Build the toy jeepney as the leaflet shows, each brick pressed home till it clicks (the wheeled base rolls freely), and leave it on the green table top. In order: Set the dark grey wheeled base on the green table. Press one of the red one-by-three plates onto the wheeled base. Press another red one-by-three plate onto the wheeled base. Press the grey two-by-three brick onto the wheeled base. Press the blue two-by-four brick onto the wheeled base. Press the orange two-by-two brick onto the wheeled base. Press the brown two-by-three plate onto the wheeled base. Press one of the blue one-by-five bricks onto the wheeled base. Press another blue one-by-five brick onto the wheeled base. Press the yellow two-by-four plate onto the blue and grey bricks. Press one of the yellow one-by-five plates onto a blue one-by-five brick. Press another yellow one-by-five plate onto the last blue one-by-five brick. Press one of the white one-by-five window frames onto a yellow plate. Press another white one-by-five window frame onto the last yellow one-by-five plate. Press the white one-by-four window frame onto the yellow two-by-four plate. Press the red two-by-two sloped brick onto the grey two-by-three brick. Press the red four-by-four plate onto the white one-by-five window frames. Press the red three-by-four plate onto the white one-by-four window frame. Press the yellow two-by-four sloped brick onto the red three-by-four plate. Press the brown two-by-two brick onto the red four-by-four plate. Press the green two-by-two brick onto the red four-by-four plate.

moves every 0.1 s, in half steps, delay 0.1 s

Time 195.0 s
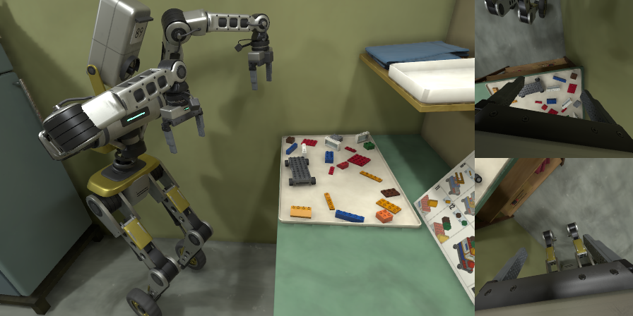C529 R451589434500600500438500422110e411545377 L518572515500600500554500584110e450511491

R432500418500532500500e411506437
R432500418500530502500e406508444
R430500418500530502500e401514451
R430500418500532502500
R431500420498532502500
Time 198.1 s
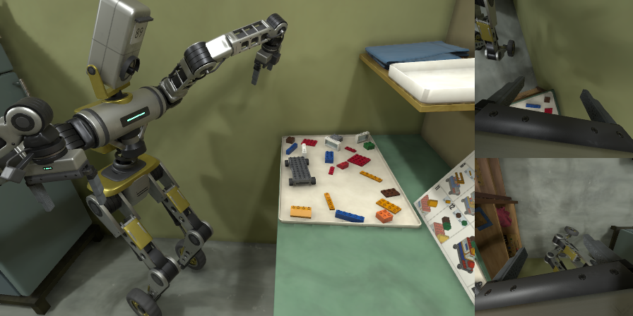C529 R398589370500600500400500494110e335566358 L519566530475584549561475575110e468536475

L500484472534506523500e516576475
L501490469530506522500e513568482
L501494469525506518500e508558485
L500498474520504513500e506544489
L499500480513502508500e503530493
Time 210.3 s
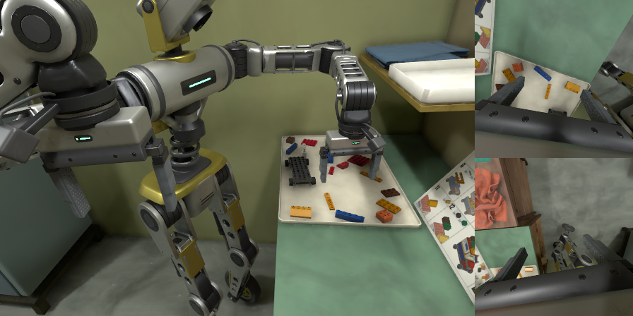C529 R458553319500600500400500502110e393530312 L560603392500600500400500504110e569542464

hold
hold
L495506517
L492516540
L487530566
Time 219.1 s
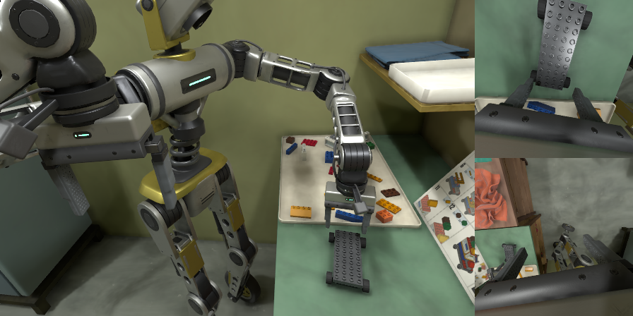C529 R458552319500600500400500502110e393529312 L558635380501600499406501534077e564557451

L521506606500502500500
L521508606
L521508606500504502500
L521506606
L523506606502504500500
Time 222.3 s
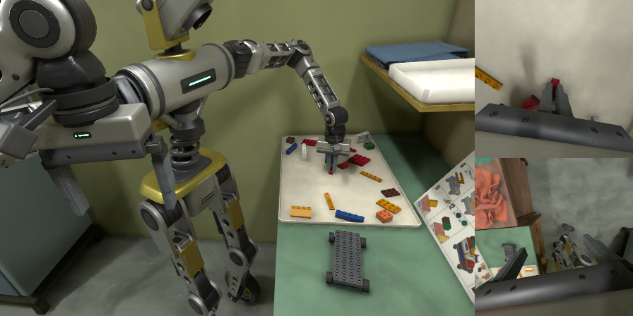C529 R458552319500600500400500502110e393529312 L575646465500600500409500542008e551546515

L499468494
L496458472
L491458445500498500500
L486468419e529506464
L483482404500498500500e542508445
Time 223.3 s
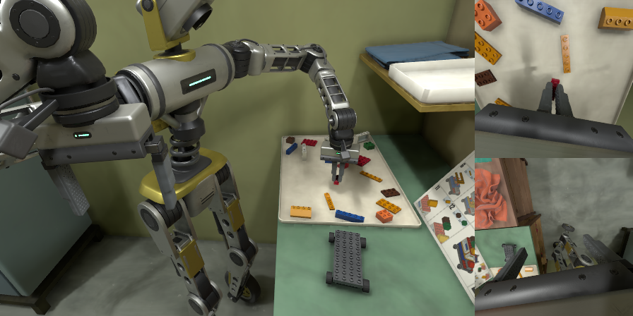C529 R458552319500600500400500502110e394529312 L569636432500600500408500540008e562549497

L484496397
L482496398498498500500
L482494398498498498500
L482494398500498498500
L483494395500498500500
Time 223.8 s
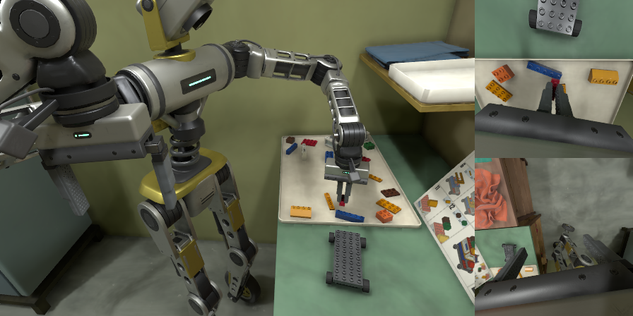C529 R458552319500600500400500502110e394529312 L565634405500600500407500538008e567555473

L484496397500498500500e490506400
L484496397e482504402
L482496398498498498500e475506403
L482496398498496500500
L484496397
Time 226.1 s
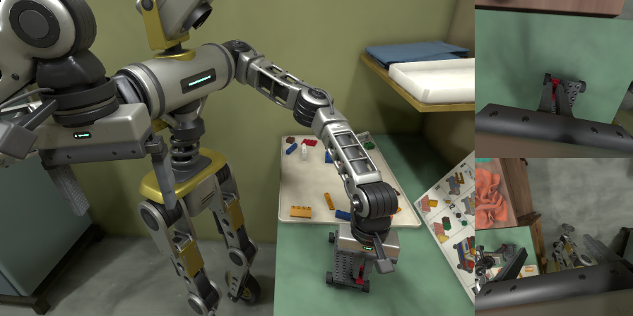C529 R458552319500600500400500502110e393529312 L555638348500600500406500533008e542561415

L500522502
L496538503
L496542503500500500500
L497540507
L502526508
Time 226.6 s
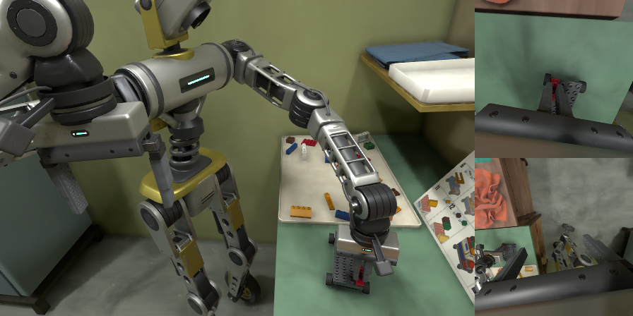C529 R457552319500600500400500502110e393529313 L554640347501600500406501533009e540561413

L504504499500500500500
hold
hold
hold
hold
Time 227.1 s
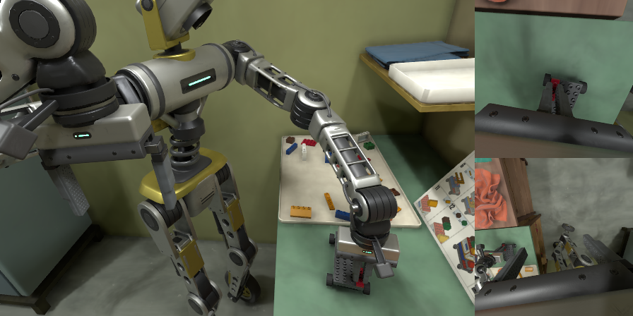C529 R458552319500600500400500502110e393529312 L555640347501600500406501533008e540562413

hold
L500500500
hold
hold
hold
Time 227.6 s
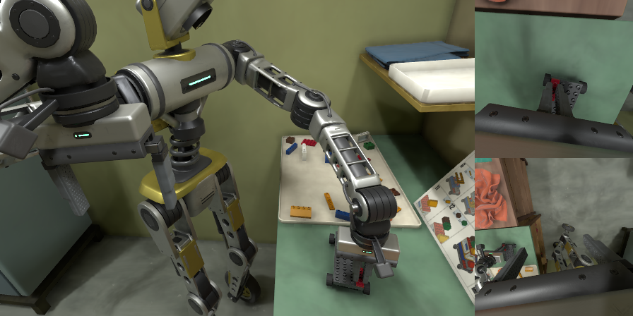C529 R458552319500600500400500502110e393529312 L555640347501600500406501533008e540562414

L500500500500500500510
L500500500500500500508
hold
hold
hold
L502494500
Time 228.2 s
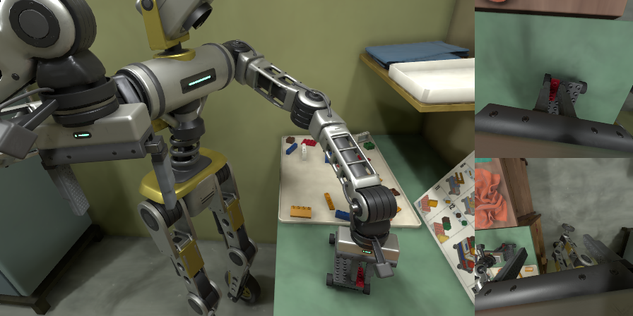C529 R458552319500600500400500502110e393529312 L555640347501600500406501533016e540562414

L503488504
L505478515500494500500
L511472535500486500500
L523476565500482502500
L533486593500484502500
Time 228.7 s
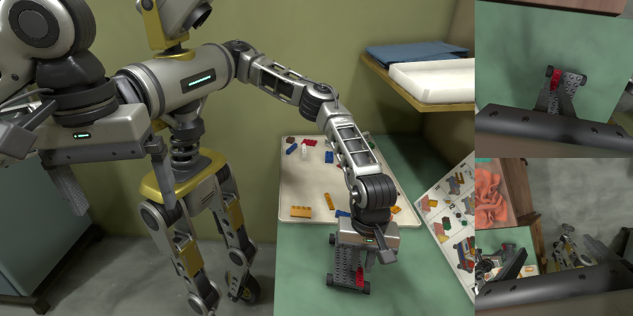C529 R458552319500600500400500502110e393529312 L556635350501600500404501529016e546560419

L536498607500484502500
L536502607500484500509
L536504607502484500500
L536506607502484502500
L536506607500484502500
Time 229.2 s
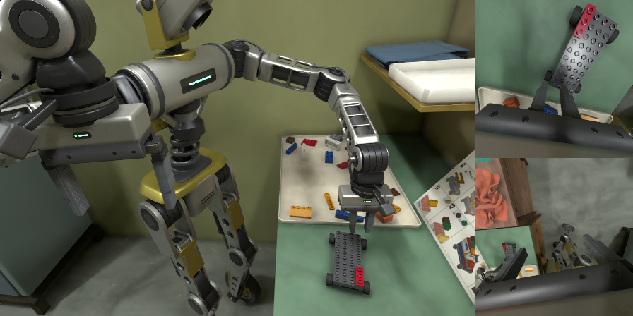C529 R458552319500600500400500502110e393529313 L565634377501600500401501514025e563557446

L536506607500484502500
L536506607500484500500
L536506607502482500500
L538506607502482502500
L538506607500484502500
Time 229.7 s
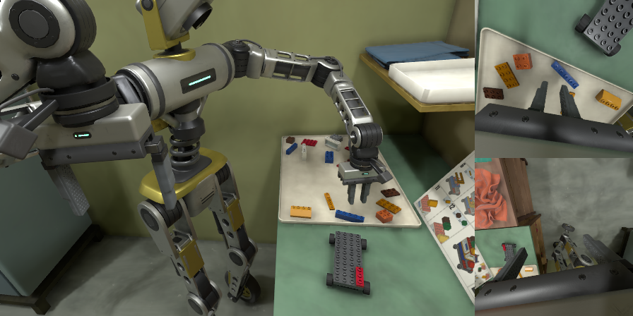C529 R458552319500600500400500502110e393529313 L576635409501600500400501496025e567555473

L538506607500484500500
L536504607500484500500
L535504605500484500500
L537504605500484500500
L538506607500484500500
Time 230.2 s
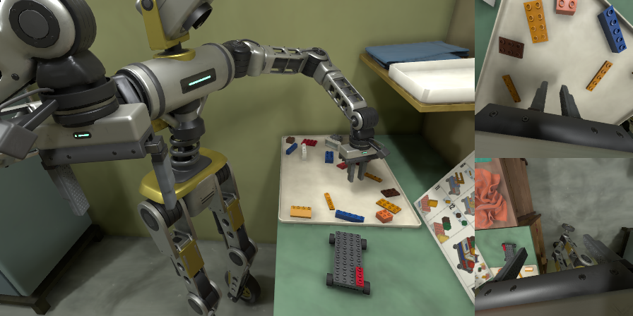C529 R458552319500600500400500502110e393529312 L586637437500600500402500481025e562551496

L538506607500484500500
L538506607502484500500
L538504607502484500500
L535504605500484500500
L536506607500484500500
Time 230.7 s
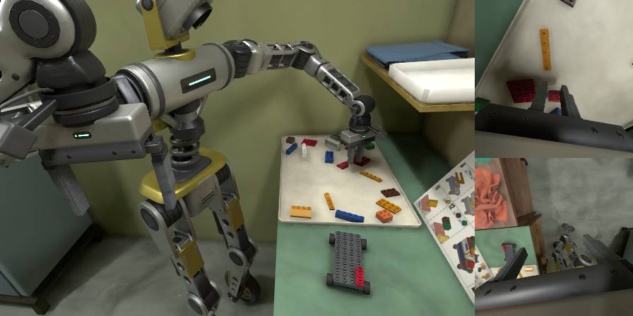C529 R458552319500600500400500502110e393529312 L596638466500600501406500467025e554547510

L538506607500484500500
L537504605500484500500
L534504597500482500500
L529504586500484500500
L521504565500486500500
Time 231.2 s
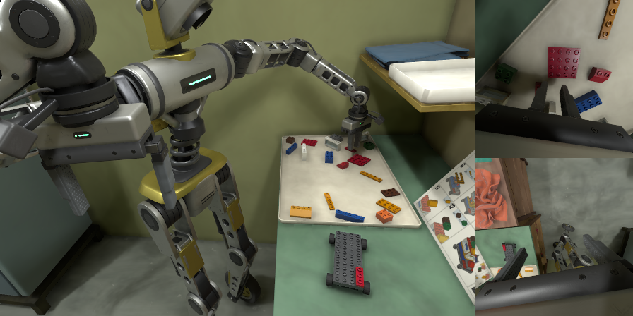C529 R458552319500600500400500502110e393529312 L605639494500600500412500452025e550545516

L515502544502488500500
L508500521502492500500
L503500505
hold
hold
L495502505500498500500
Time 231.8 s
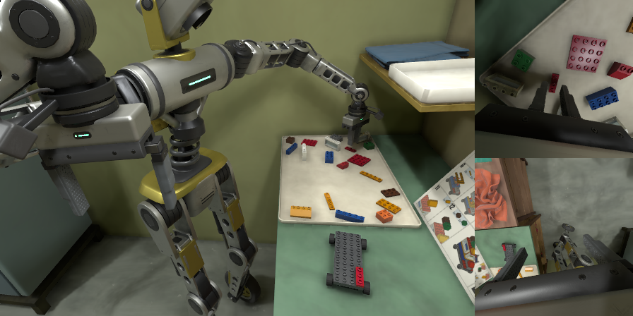C529 R458552319500600500400500502110e393529312 L608640502500600501416500446025e550546516

L492504512
L491508516500496500500
L491514514
L494522509500498500500
L499528504
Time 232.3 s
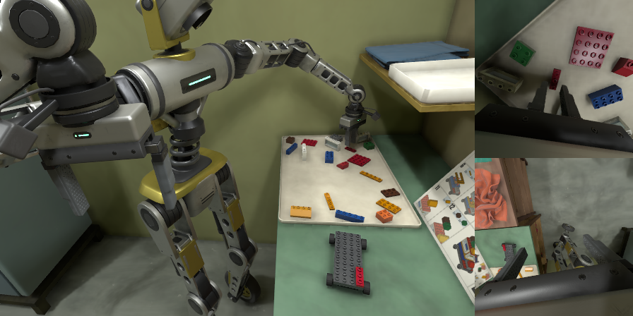C529 R458552319500600500400500502110e393529312 L606642504500600501417500444025e549545517

L500524498e510508488
L500516500e508502490
L502508500
L500504500
hold
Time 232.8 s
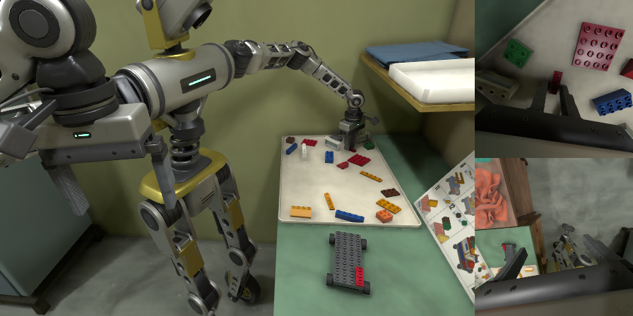C529 R458552319500600500400500502110e393529312 L606647505500600501417500444025e551547515

L500498500500500500475
hold
L500500500
hold
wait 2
L500484500
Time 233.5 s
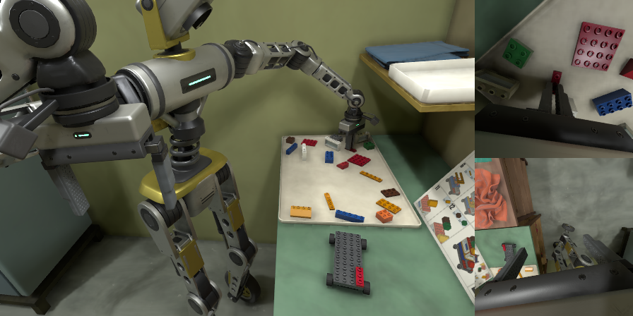C529 R458552319500600500400500502110e393529312 L606647505500600501417500444008e551547515

L500466500
L500448500
L497438495
L488440472500506500500
L476452444500514500500
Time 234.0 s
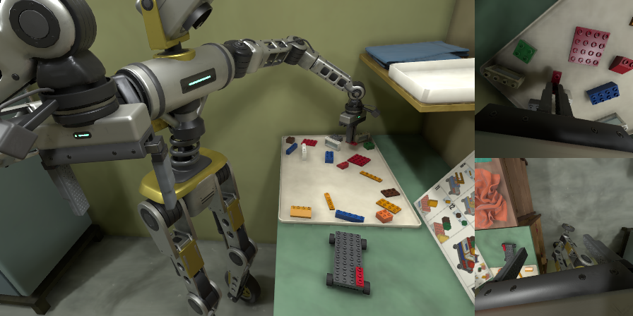C529 R458552319500600500400500502110e393529312 L606637505500600501417500444008e547542519

L467472419500516500500
L460488404498516502500
L459498396498518502500
L459502396500518500500
L457502396500516500500
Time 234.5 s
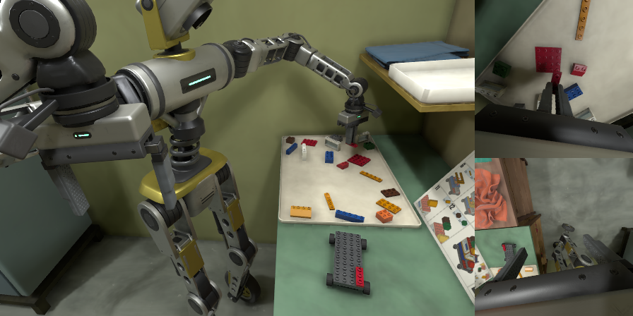C529 R458552319500600500400500502110e393529312 L597630483500600500410500457008e546541521

L457502398500516500500
L459502398500516500500
L459502398498516502500e534514456
L459500396498518502500
L459500396500518500500
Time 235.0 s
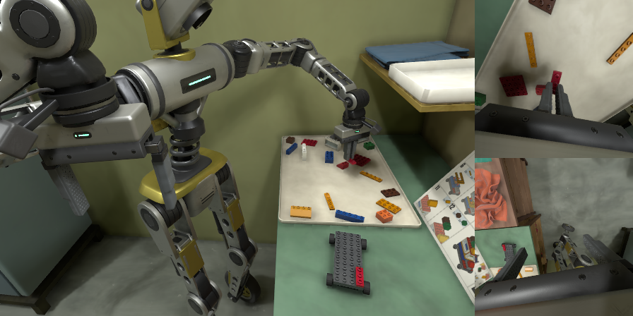C529 R458552319500600500400500502110e393529312 L587630458500600501405500469008e553545512

L457502398500516500500
L457502398500516500500
L457500398500518500500
L459500398500518500500
L459500398498516500500e523518412
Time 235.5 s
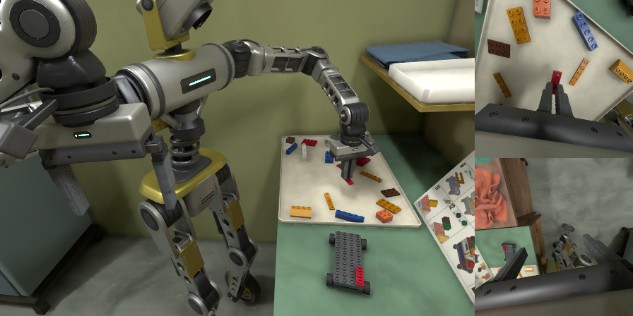C529 R458552319500600500400500502110e393529312 L575630428500600501401500487008e563551494

L459502396498516500500e518514409
L459500398500516500500
R500502500 L459502398500518500500
L459500398500518500500
L457500398500516500500
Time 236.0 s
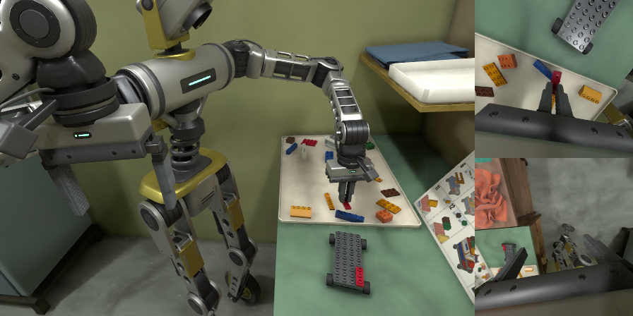C529 R458552319500600500400500502110e393529312 L564631400500600501400500502008e567556469

L457500396498516498500
L459500396498516498500
L459502398498516500500
L460504400500518500500
L463510407500518500500
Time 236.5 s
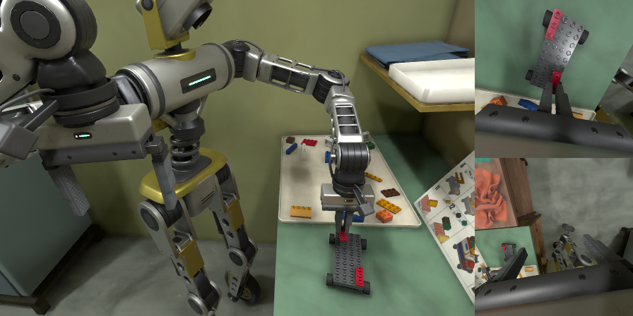C529 R458552319500600500400500502110e393529312 L552631372500600501402500518008e561559442

L468516421498516498500
L477524445498514500500
L488528470500514500500
L496524489
L500518498
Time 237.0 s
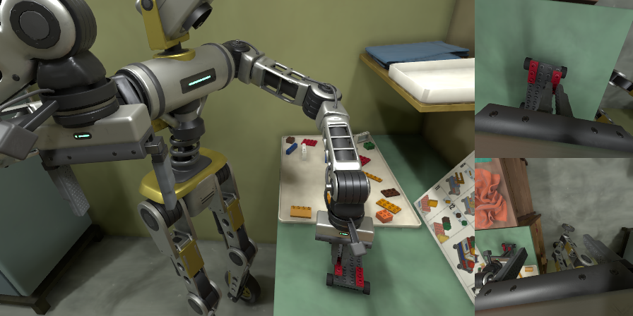C529 R458552319500600500400500502110e393529312 L545636355500600501405499532008e550562424

hold
hold
L500500500
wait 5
L498502500498502500500
L498504500
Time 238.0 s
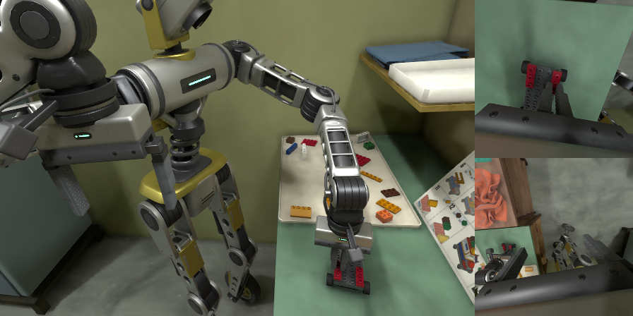C529 R458552319500600500400500502110e393529313 L545638354500600501406500533008e549563423

L500506500500500500500
L502504500
L502504500
L500516500
L498528500
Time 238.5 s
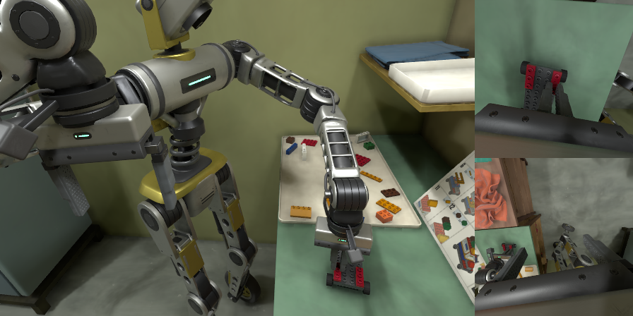C529 R458552319500600500400500502110e393529313 L545639354499600500406499533008e549563423

L498524502
L499524506
hold
hold
hold
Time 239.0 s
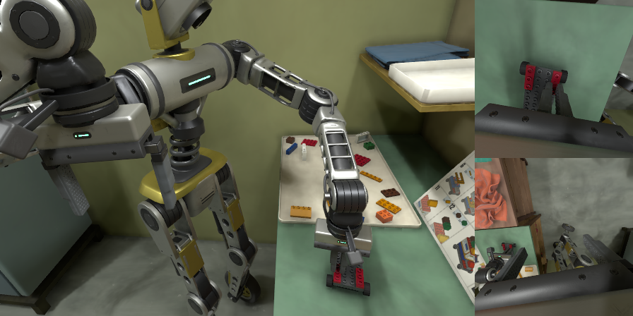C529 R457552319500600500400500502110e393529313 L545640354500600500406500533008e548564423

hold
L501514506
L501504506
hold
L500502502
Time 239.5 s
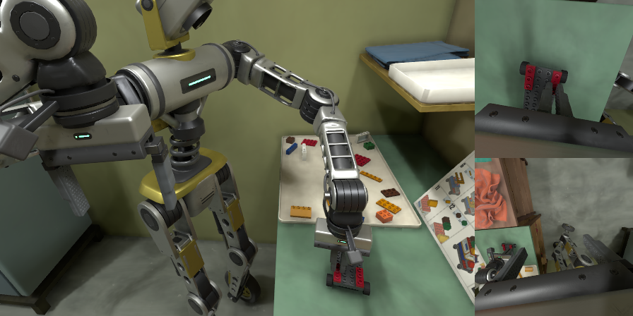C529 R458552319500600500400500502110e393529313 L545640354500600500406500533008e548564423

hold
hold
hold
L500502502500500500510
L500502502500500500508
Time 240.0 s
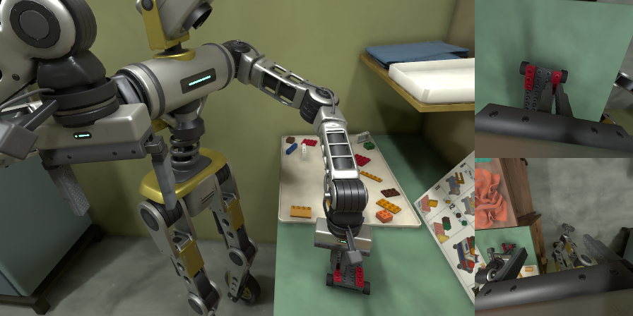C529 R458552319500600500400500502110e393529312 L545640354500600500406500533008e548564423

L500502500
hold
hold
L500492500
L500482502
L505472513500494500500
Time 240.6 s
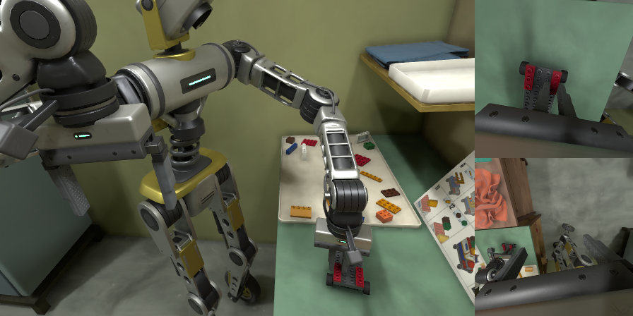C529 R458552319500600500400500502110e393529312 L545640354500600500406500533016e549564423

L511468533500488500500
L523474563500484500500
L530484588500484500500
L534494601500484500500
L535498603502484500500
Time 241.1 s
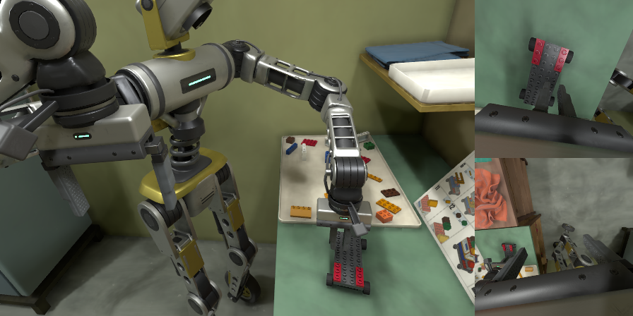C529 R458552319500600500400500502110e393529313 L549633367500600500403500524016e558560436

L533502606502484502500
L533502604500486502532
L533504604500486500500
L533502604502484500500
L535502603502484500500
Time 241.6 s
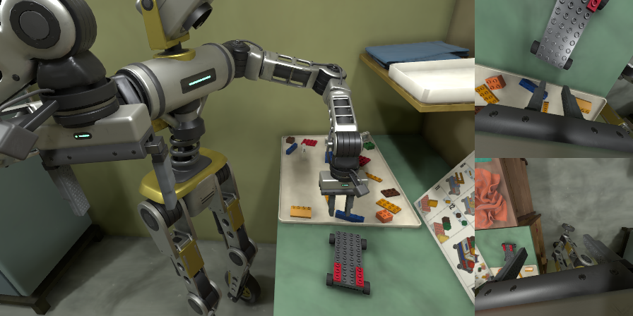C529 R458552319500600500400500502110e393529313 L558633395500600499400500510047e566558464

L535502603500486502500e495476599
L533502606500486502500
L535502603500484500500
L535502603502484500500
L535502603502484500500
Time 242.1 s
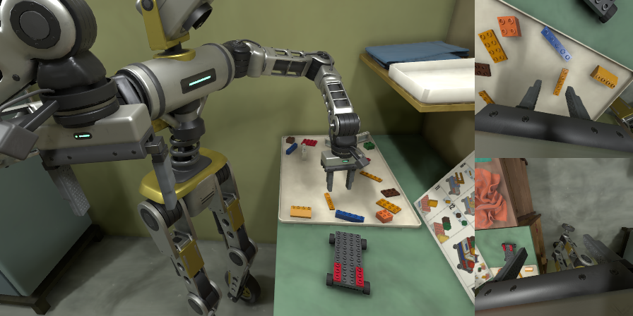C529 R458552319500600500400500502110e393529312 L567633423500600500400500495048e564553490

L535502603500484500500
L533500604500486500500
L533500604500486500500
L535502603500484500500
L535502603500484500500
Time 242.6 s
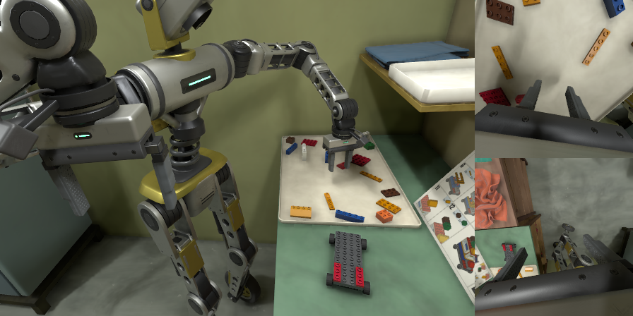C529 R458552319500600500400500502110e393529312 L576633448500600500402500482048e554546511

L535502603502484500500
L535502603502486500500
L535502603500486500500
L533502604500484500500
L535500603500484500500
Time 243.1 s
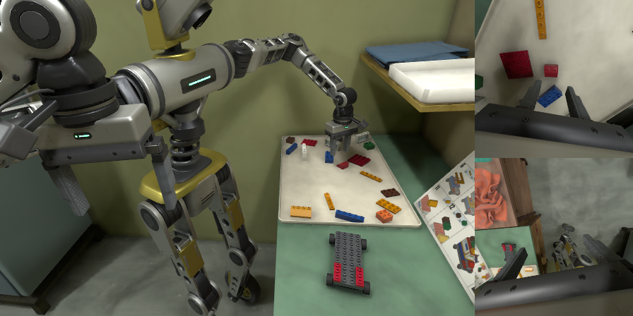C529 R458552319500600500400500502110e393529312 L586634479500600500406500467048e544540523

L535502603500484500500
L535502603500484500500
L533504602502486500500
L533506602502486500500
L531514594500484500500
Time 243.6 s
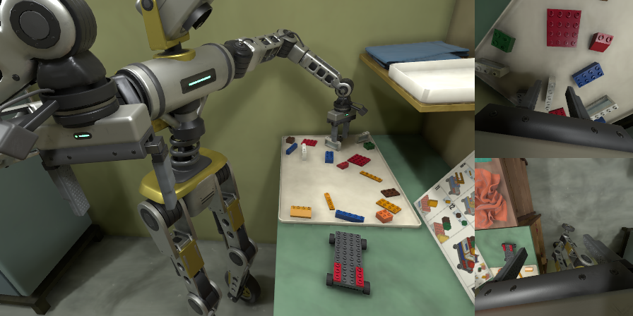C529 R458552319500600500400500502110e393529312 L595635506500600500411500454048e540537526

L526520580500484500500
L520522557502486500500
L514520538502490500500
L507514517500494500500
L501506506
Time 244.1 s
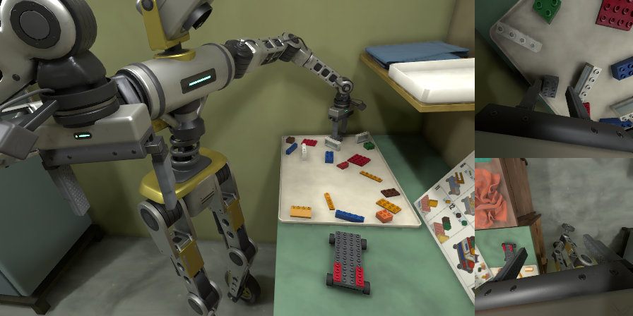C529 R458552319500600500400500502110e393529313 L601639525500600500418500443048e544541523

hold
hold
L500506500500496498500
L502514500500494498500
L502522500
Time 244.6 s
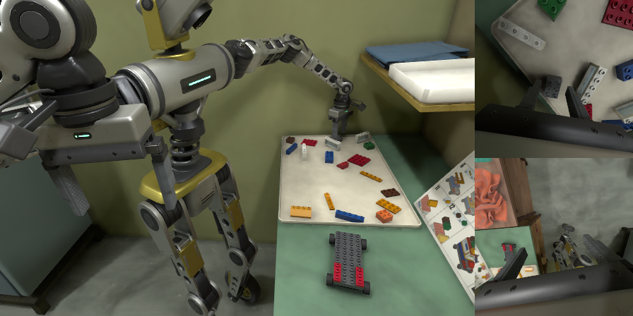C529 R458552319500600500400500502110e393529312 L601640526500600500419500441048e544542523

L500524500
L498518500
L500510500
L500506500
hold
